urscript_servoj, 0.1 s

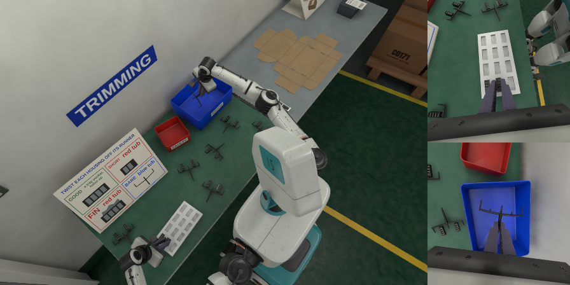R joints 93 25 -74 38 73 -89 -65, 694 -325 957, 25 -3 -97, 94 -24 25, 6. L joints 109 89 -120 113 112 -68 111, 360 326 842, 3 -47 -88, -100 -7 0, 13. Torso joints 302. Base. Camera 22 319 2141, 33 -34 -88, -77 -63 -4
servoj([1.6166, 0.4450, -1.2849, 0.6675, 1.2713, -1.5473, -1.1332]) # right
rq_move(244) # right
servoj([1.9049, 1.5533, -2.0946, 1.9760, 1.9625, -1.1877, 1.9336]) # left
rq_move(229) # left
set_torso([0.302])
set_base([0.000, 0.000, 0.0000])

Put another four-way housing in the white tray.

servoj([1.5907, 0.4465, -1.2829, 0.6730, 1.2660, -1.5257, -1.1284]) # right
rq_move(254) # right
servoj([1.8936, 1.5481, -2.1004, 1.9723, 1.9599, -1.1725, 1.9280]) # left
rq_move(255) # left
set_base([0.000, 0.000, -0.0003])
